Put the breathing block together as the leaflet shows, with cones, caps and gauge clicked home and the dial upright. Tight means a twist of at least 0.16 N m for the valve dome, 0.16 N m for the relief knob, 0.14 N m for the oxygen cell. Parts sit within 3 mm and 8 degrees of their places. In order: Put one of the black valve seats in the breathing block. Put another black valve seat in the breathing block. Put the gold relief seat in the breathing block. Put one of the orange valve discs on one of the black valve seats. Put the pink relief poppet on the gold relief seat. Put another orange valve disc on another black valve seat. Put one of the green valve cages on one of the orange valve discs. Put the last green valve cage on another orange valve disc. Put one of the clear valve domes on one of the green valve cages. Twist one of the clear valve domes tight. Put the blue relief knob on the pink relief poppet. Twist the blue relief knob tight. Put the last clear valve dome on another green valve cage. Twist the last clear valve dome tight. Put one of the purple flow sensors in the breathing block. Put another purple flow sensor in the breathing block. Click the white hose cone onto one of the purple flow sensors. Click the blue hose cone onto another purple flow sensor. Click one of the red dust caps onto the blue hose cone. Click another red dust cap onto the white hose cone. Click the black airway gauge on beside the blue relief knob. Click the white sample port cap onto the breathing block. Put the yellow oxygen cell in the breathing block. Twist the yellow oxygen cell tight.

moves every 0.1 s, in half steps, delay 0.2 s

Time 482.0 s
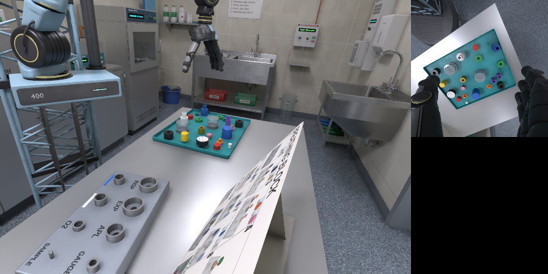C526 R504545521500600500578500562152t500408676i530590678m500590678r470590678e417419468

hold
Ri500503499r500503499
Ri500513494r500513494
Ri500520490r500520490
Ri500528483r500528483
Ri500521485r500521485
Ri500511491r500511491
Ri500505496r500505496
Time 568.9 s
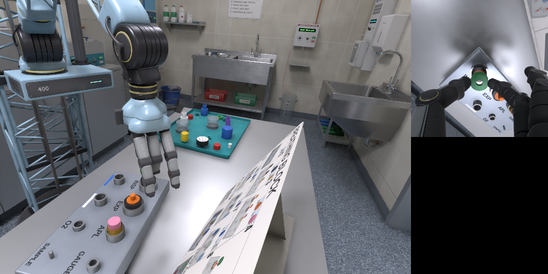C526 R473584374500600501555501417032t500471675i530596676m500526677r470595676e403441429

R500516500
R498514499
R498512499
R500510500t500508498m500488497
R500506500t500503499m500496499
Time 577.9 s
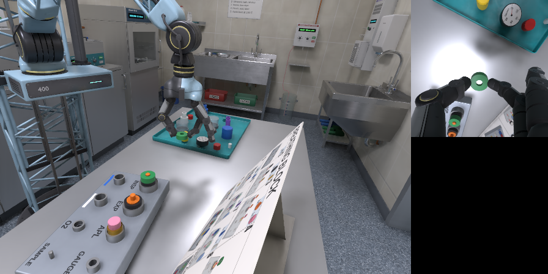C526 R490580415499600500600501501031t500471675i530602674m500526677r470595676e405436439

R457500376
R456500378
R458500378
R458498376
R457500380
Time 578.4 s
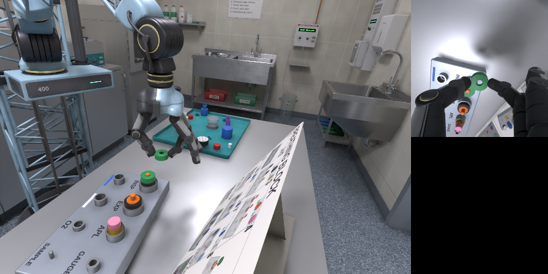C526 R479580383499600501600501501031t500471675i530602674m500526677r470595676e397440426

R460502388
R471508414
R481512442
R490516472
R498516490e497510486
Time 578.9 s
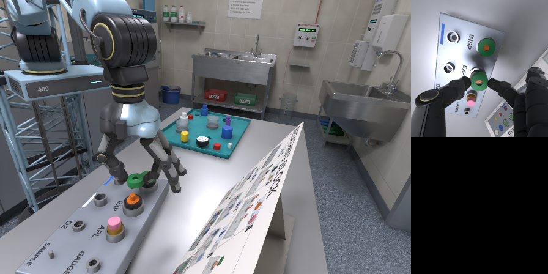C526 R470581356499600501600501501031t500471675i530602674m500526677r470595676e392447413

R501512498e498506490
Re499502497
hold
hold
R499504502500498500500
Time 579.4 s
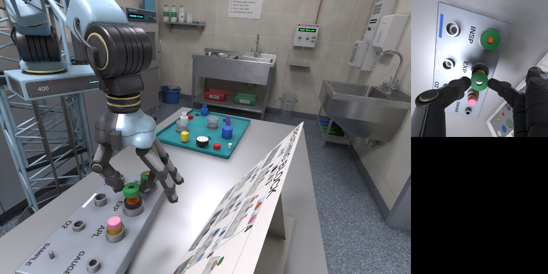C526 R469584353499600500600501501031t500471675i530602674m500526677r470595676e391450410

R502508501
R502514501
R502516501
R500516500
R500512500
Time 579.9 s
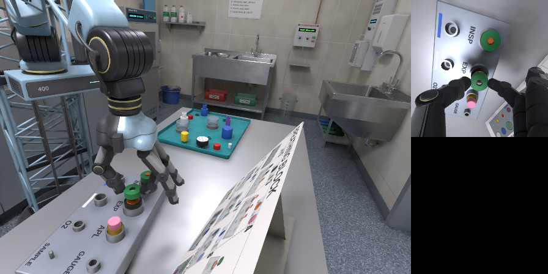C526 R469586354499600500600501502031t500471675i530602674m500526677r470595676e392451410

R500512500
R499510502t500508498i500505497m500489497
R499508502t500503499i500502499m500496499
R500504500t500499500i500501500m500501500
hold
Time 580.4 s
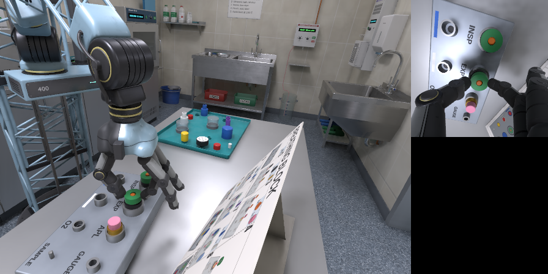C526 R469589354499600500600501502032t500471675i530603674m500526678r470595676e393452409

Rt500499500i500499500
Rt500499500i500498501m500500499
Rt500496500i500502499m500503500r500505498
Rt500495500i500501500m500505500
Ri500505497r500508496
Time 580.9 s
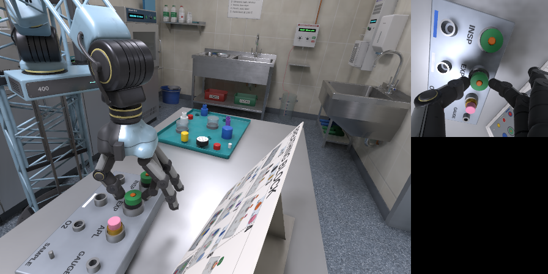C526 R469590354499600500600501502035t500469675i530601674m500528678r470595676e393453409

Ri500512492r500515491
R500492500i500516488r500516490
R500486500i500514490r500516489
R497480501i500507495r500512491
R497482501i500505496r500509493
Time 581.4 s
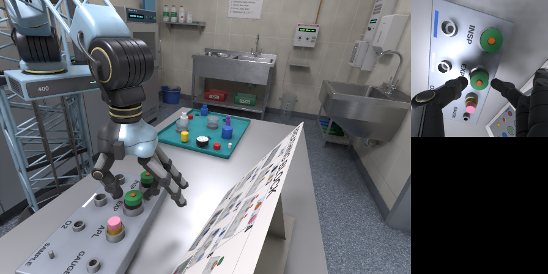C526 R470589354499600500600501502045t500465675i530612668m500533678r470611667e393453409

Ri500505495
hold
Ri500505496r500501499
Ri500503497
R500498500t500499501i500508493m500501501
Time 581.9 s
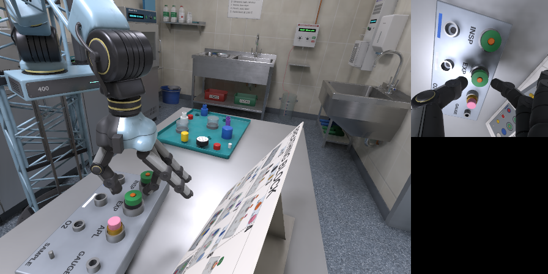C526 R469586354499600500600501502045t500465675i530619662m500533678r470624657e392451410

Rt500491504i500502498m500509503r500496504
Rt500473506i500491506m500526505r500485511
Rt500456503i500479515m500539503r500474518
Rt500454497i500472516m500546497r500473516
Rt500467494i500478511r500480510
Rt500481495m500518496
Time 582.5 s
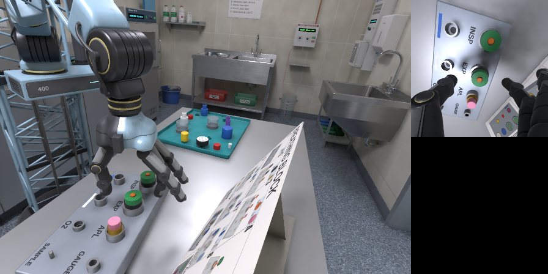C526 R469586354499600500600501502108t500433682i530608670m500565683r470606671e392451410

hold
hold
R500492500500502500500t500500499i500497501m500499500r500497501
R500484504t500505500i500494501m500495500r500494501
R504480521500500500500t500508499i500491500m500492499r500491500
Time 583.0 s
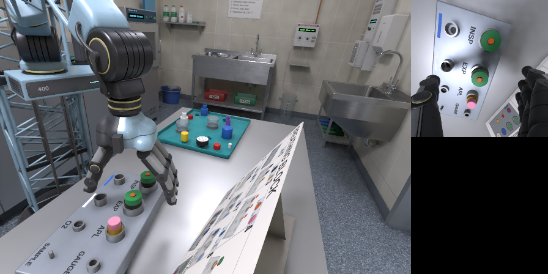C526 R469586354499600500600501502152t500408676i530591678m500591678r470591678e392451410

R507484546500496500500t500509500i500490500m500490500r500489500
R510490580500494500500t500510499i500490499m500490499r500490499
R513496609500492500500t500509500i500490500m500490500r500490500
R515498630500490500500t500507500i500490500m500490500r500490500
R517500635500488500500t500506500i500489500m500490500r500489500
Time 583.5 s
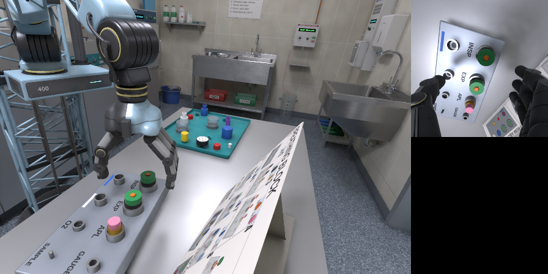C526 R471582365500600500600500504133t500420676i530576678m500576678r470576678e392445415

R517498635502490501500t500507500i500489500m500489500r500489500
R517500635502490501500t500507500i500489500m500489500r500489500
R517500635502490501500t500508499i500489500m500489500r500489500
R517500635502490501500t500509499i500488500m500489500r500489500
R516498632502490501500t500509500i500488500m500488500r500489500
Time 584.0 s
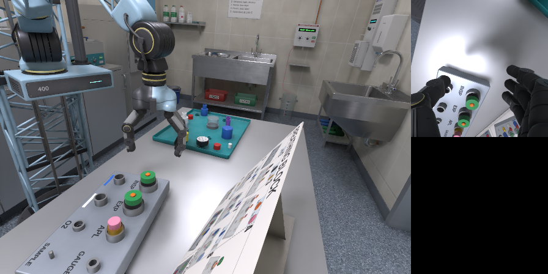C526 R475582400500600500599500513107t500430676i530559678m500560678r470559678e395435430

R515500634500488500500t500510500i500489500m500488500r500489500e515480547
R517500635500488500500t500510500i500495500m500495500r500495500e515484547
R517500635502490501500t500511500i500496500m500495500r500495500e520486552
R518500633502490501500t500510500e521488554
R517498635502490501500t500510500
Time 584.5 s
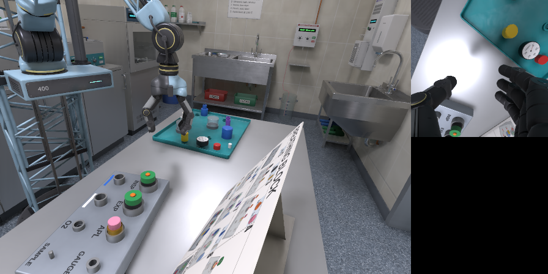C526 R479582435500600499597501523079t500443676i530545678m500546678r470546678e399429444

R515500634503490499500t500502500i500497500m500497500r500497500
R516500632501490498500t500501500i500499500m500499500r500499500
R516500628500490500500t500503500
R513502618502490501500i500499500m500499500r500499500
R511518587502492501500t500508499i500497499m500497499r500497499
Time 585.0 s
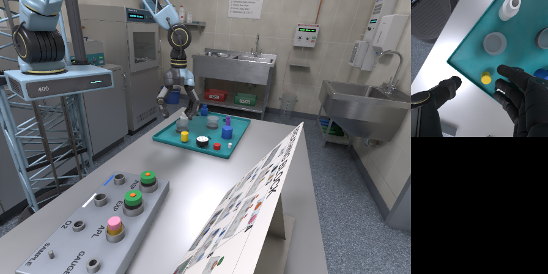C526 R483582470500600499595500531067t500452676i530542678m500542678r470542678e405427459

R506532554t500502500i500501500m500501500r500501500
R504536526
R501530509t500498500m500502500
R498516499i500501500r500501500
hold
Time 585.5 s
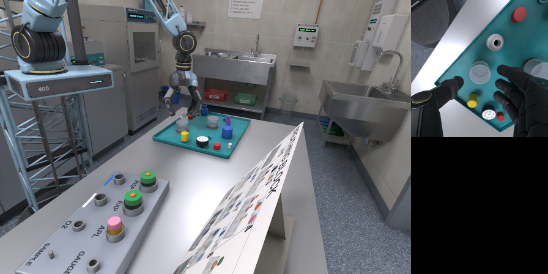C526 R485588487499600500594501535063t500456676i530542678m500543678r470542678e413429467

hold
hold
R502506501
R503514499
R503526499
R501532498t500502500i500498500m500498500r500498500
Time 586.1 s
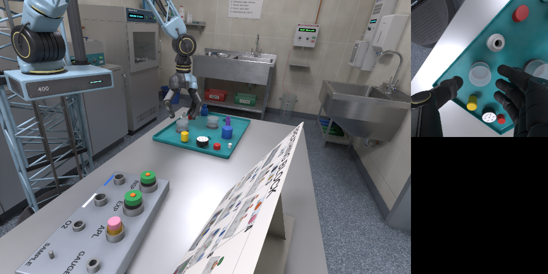C526 R485590487500600500594500535065t500455676i530543678m500543678r470543678e414430467

R500532500t500505500i500495500m500495500r500495500
R500526500t500509500i500491500m500492500r500491500
R498516499t500511500i500489500m500490500r500489500
R496508498t500507500i500494500m500494500r500494500
R496504498t500503499i500499499m500499499r500500499
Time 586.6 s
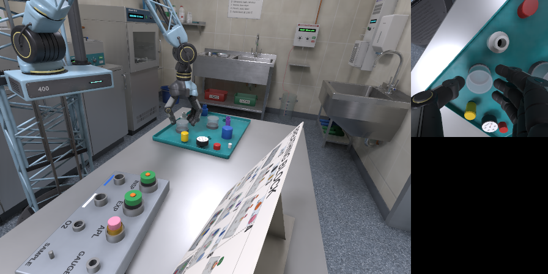C526 R485597487499600500594501535054t500460676i530537678m500537678r470537678e419434467

Rt500507498i500499499m500495499r500499499
R498504499t500511497i500497499m500492499r500496499
Rm500491499r500496499
Rt500512497i500495499m500488498r500495499
Rm500487498
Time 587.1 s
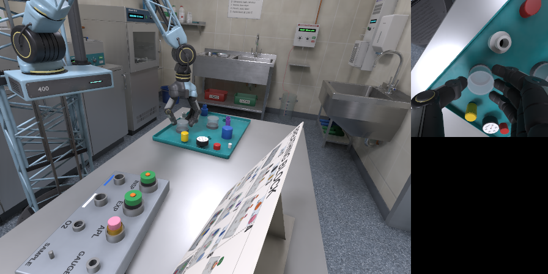C526 R485598487500600500594500535050t500465675i530532677m500538678r470532677e420435467

R500500500i500497500r500497500
R500490500i500498500m500486498
R500476500t500511498i500498500
R500446496500498500500
R498420488500494500500t500511498m500484497r500498500
R494406463500480500500
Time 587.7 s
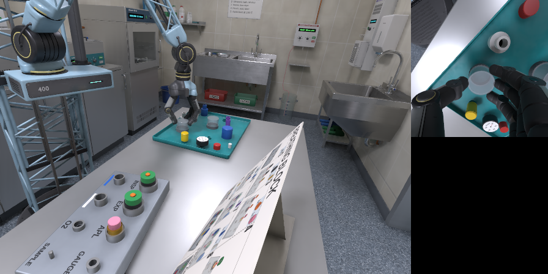C526 R485596487500600500594500535049t500467675i530526677m500539679r470527677e418433467

R493410434500464500500
R491432407500450500500i500498500m500482497
R489454396501444503500e449494431
R489474387501438503500e458504424
R487488380500434500500e464512420
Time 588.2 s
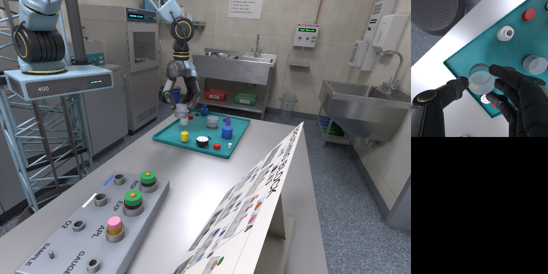C526 R484576477501600500586500552049t500467675i530526677m500539679r470525677e402424460

R485498375500432500500
R487502371500430500500
R487502369500428500500
R485500370498428499500
R485500370498428499500
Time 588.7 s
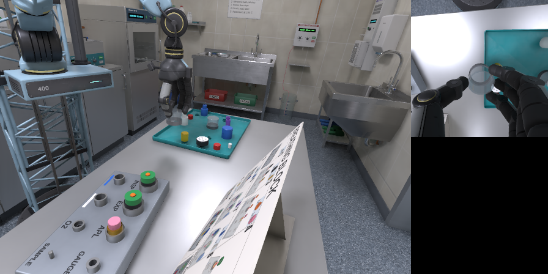C526 R481572444500600501537499593049t500467676i530525677m500539679r470525677e392428439

R487500371498428499500
R487502369499426502500
R487500369499426502500
R485500370498428499500
R486500373498430499500e459558427
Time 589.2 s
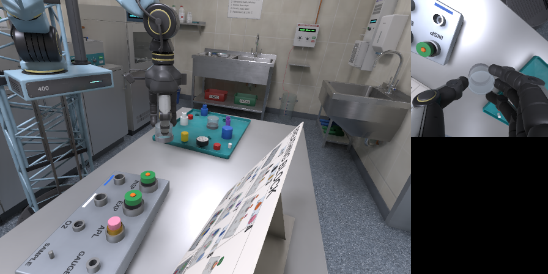C526 R478572413500600501479499598049t500467676i530525677m500539679r470525677e382438418

R486500377498432499500
R490508400500444500500
R492514432498460499500
R498516469498480499500
R500518489498492499500
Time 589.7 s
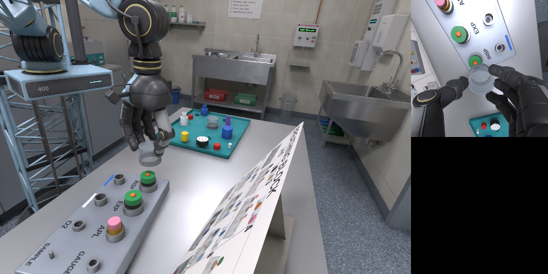C526 R474572378500600501423499564049t500467676i530525677m500539679r470525677e372453399

R500512500
hold
hold
R500500500
R500502500
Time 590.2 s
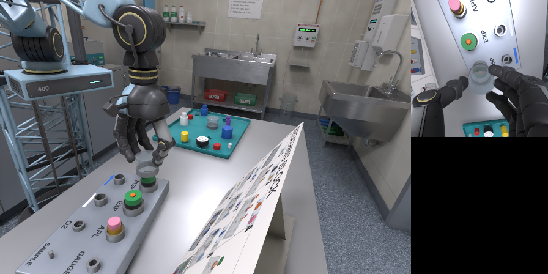C526 R474576373500600500417500556049t500467676i530525677m500539679r470525677e372456397

R502508501503500503500
R504518502504500506500
R504528500504500506500
R503530499
R500528500
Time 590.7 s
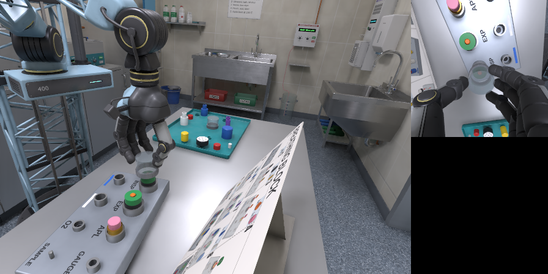C526 R474577374498600502417497556049t500467676i530525677m500539679r470525677e373458396

R500522500
R500516500
R500510500
R500506500
hold
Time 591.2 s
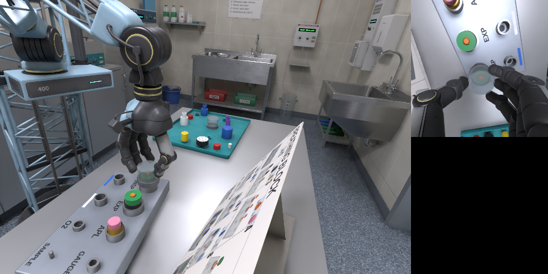C526 R474584374497600503417496556049t500467676i530525677m500539679r470525677e376462394

hold
hold
R500504500
R500508500
R500508500
R500506500500506500500
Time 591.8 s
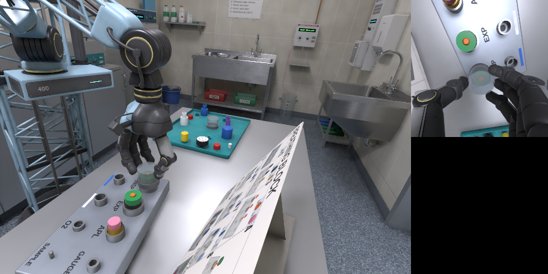C526 R474585373497600503417496556049t500467676i530525677m500539679r470525677e376462394

R500504500500530500500m500481495
R498502499500556500500
R499502497500578500500
R497502497500592500500e513478521
R496502498500600500500
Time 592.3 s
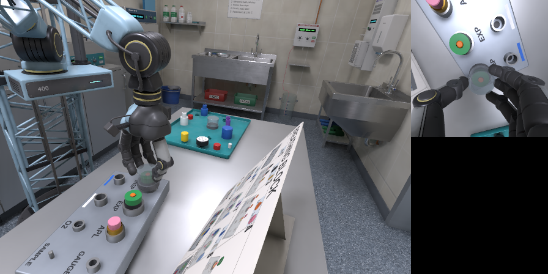C526 R474586373497600503430496571048t500467675i530525677m500539679r470525677e377461395

R496502498500600500500
R498502499500600500500
R497502501500600500500
R497502501500600500500
R497502501500600500500
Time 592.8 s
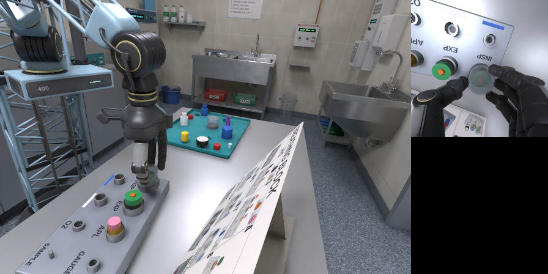C526 R473587373500600504509496600048t500467675i530525677m500539679r470525677e381453402

R497502501500600500500
R497502501500598500500e523478533
R498502504500598500500
R498502504500600500500
R500502504500600500500
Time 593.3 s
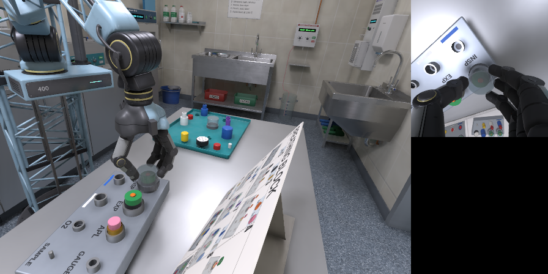C526 R472587373503600502583496555048t500467675i530525677m500539679r470525677e388446412

R500502504500600500500
R500502504500600500500
R500502504500598500500
R503502503498598499500
R503502503498600499500
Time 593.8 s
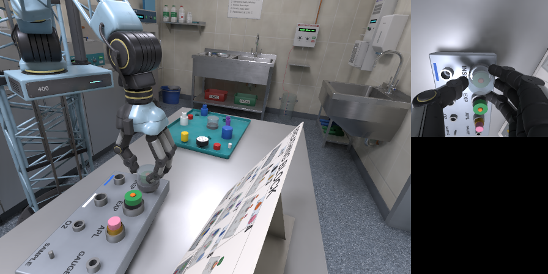C526 R472587374503600499595497469048t500467676i530525677m500538679r470525677e396441423

R503502503500600500500
R503502503500600500500
R504502502500598500500
R504502502498598499500
R504502502499600502500
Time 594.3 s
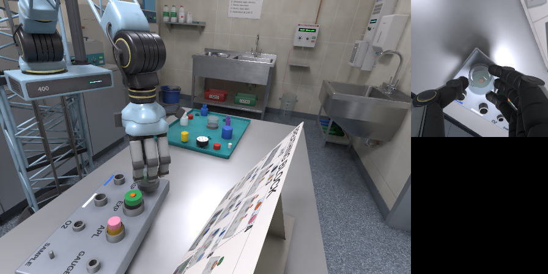C526 R473587375501600497535497406048t500467676i530525677m500538679r470525677e407440434

R504502500499602502500
R504502500500602500500e537514531
R504502500498604499500
R505502498499604502500
R503502497499604502500
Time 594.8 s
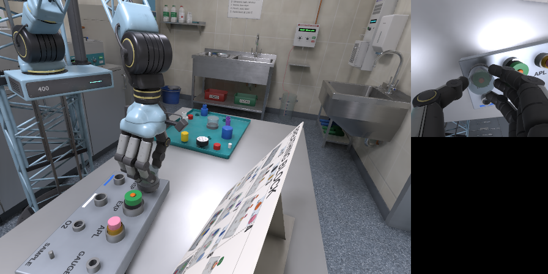C526 R473587375497600497447496415048t500467676i530525677m500538678r470525677e417442443

R503502497500604500500
R502502496500604500500
R502502496499602502500
R502502496499598502500t500507499m500488498
R501502498500586500500t500502500i500499500m500497500
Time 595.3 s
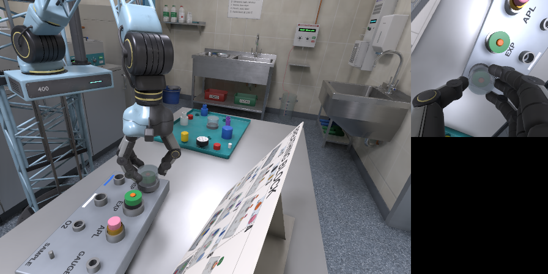C526 R474587374496600501400496493048t500467675i530525677m500538678r470525677e426447451

R501502498500568500500t500499500i500501500m500501500r500501500
R500502500500536500500
R500502500499512502500t500499500i500501500r500502500
Rt500498500i500502500m500500499r500502500
Rt500496500i500505500m500503500r500504500
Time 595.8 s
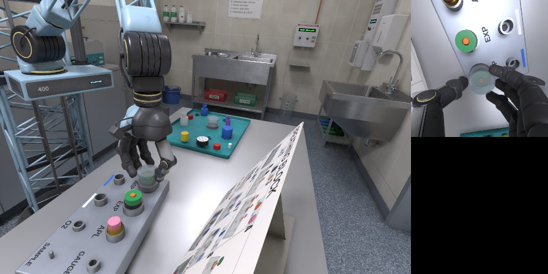C526 R474587374496600503417496556052t500466676i530526677m500541679r470526677e432451456

Rt500492500i500513501m500507500r500511501
Ri500514501m500507500r500512501
Ri500509501m500503500r500510501
Rt500497500i500504500m500499499
R500500500501492498500m500497499
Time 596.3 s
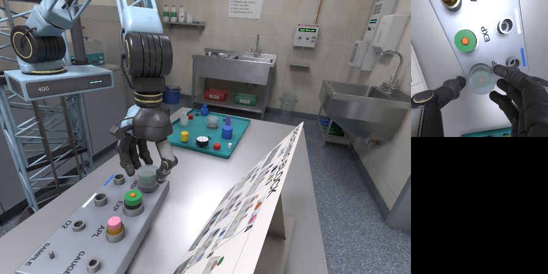C526 R474588374496600502418495556064t500460676i530537678m500547679r470535677e432451456

R499500502501466498500m500497500
R498500504500438500500m500497500r500501500
R498498504500416500500m500497500e471478477
R499498502499404497500m500497500
R497498501499400497500
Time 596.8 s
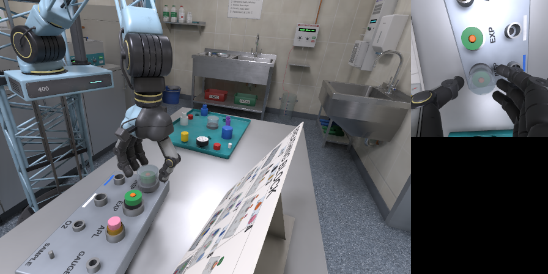C526 R474588374496600502407495536064t500457676i530541678m500544678r470540678e430450454

R497498503501400498500
R498500504501400498500m500499500
R497500501501400498500
R497498501501400498500
R497498501503400499500
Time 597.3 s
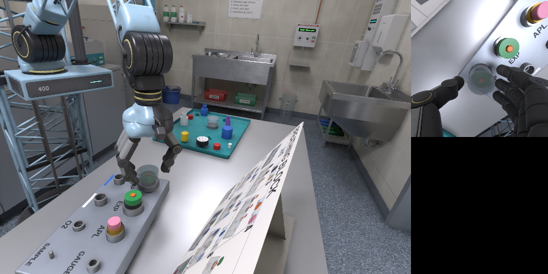C526 R474588375497600499413497451061t500457676i530541678m500542678r470541678e421444447

R496500498503400499500
R497500497503400499500
R498500499503400499500
R498500499502398501500
R498500499502396501500
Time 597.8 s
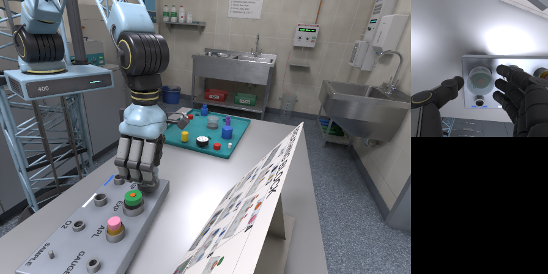C526 R473588375499600499486499401061t500457676i530541678m500541678r470541678e412442438

R498500499500396500500e461502458
R498500499500396500500
R499500497500396500500
R501500498502396501500
R498500499502398501500
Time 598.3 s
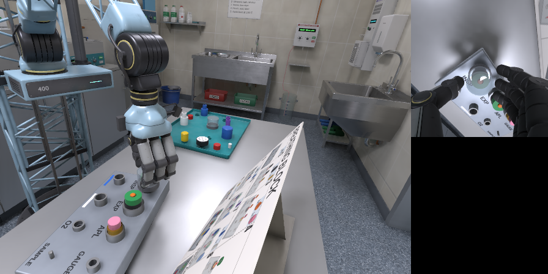C526 R473588374499600500571500430061t500457676i530541678m500541678r470541678e403442428

R498500499502400501500
R498500499500400500500
R501500498501400498500
R501500498501400498500
R499500497500400500500
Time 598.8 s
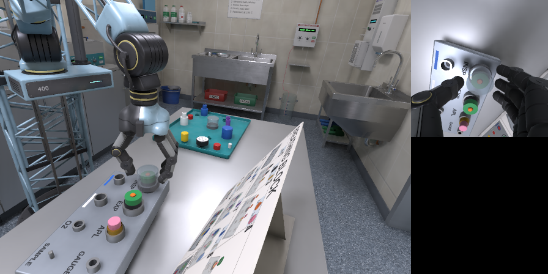C526 R473587374499600500600501505061t500457676i530541678m500541678r470541678e395444418

R500500500500400500500
R502500501500400500500
R501500498500400500500
R501500498500402500500e469528461
R503500499500402500500
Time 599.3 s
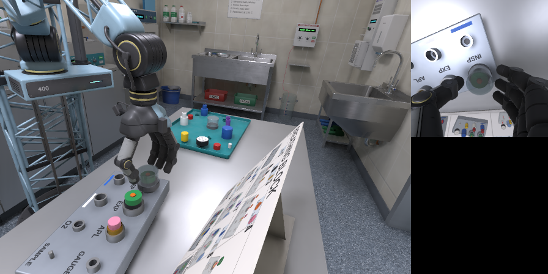C526 R473587374500600500550500587061t500457676i530541678m500541678r470541678e387448409

R500500500500404500500
R501500503500404500500
R502500501500406500500t500502500i500498500m500498500r500498500
R502500501500414500500t500505500i500495500m500495500r500495500
R500500500500426500500t500508500i500492500m500492500r500492500
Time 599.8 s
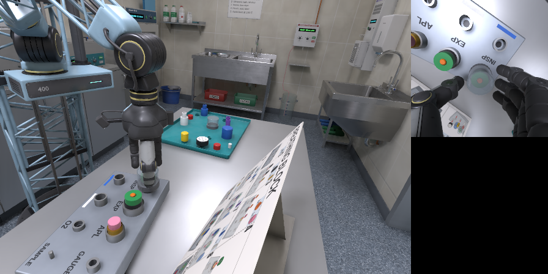C526 R473587374500600500464500593061t500457676i530541678m500541678r470541678e380455400

R499500502500456500500t500511500i500490500m500490500r500490500
R500500500500484500500t500501500i500501500m500499500r500501500
Rt500503499i500501500m500498499r500501500
Rt500508497i500500499m500495498r500500499
R500500500500506500500t500511497i500496499m500493498r500496499
